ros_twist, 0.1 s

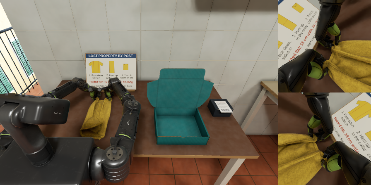R 688 -61 815, -4 -2 -100, 81 59 -4, 5, tips 16 40 122, 21 59 125, 4 61 125, -12 60 122, -28 62 109. L 688 41 815, -3 2 -100, -79 62 4, 7, tips 15 -38 123, 21 -60 125, 4 -61 125, -13 -59 122, -28 -62 109. Base. Camera -242 -306 1572, 80 1 -60, 0 -100 -1

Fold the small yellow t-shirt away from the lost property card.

right_twist: {linear: {x: 0.000, y: 0.000, z: 0.000}, angular: {x: 0.00, y: 0.00, z: 0.00}}
right_gripper: {position: 0.020}
right_thumb: {thumb_x: -0.002, thumb_y: -0.018, thumb_z: 0.005}
right_index: {index_x: 0.000, index_y: 0.000, index_z: 0.000}
right_middle: {middle_x: 0.000, middle_y: 0.000, middle_z: 0.000}
right_ring: {ring_x: 0.000, ring_y: 0.000, ring_z: 0.000}
right_little: {little_x: 0.000, little_y: 0.000, little_z: 0.000}
left_twist: {linear: {x: 0.000, y: 0.000, z: 0.000}, angular: {x: 0.00, y: 0.00, z: 0.00}}
left_gripper: {position: 0.019}
left_thumb: {thumb_x: -0.001, thumb_y: 0.014, thumb_z: 0.005}
left_index: {index_x: -0.001, index_y: -0.014, index_z: 0.002}
left_middle: {middle_x: 0.000, middle_y: -0.011, middle_z: 0.005}
left_ring: {ring_x: 0.000, ring_y: 0.000, ring_z: 0.000}
left_little: {little_x: 0.000, little_y: 0.000, little_z: 0.000}
cmd_vel: {linear: {x: 0.000, y: 0.000}, angular: {z: 0.00}}
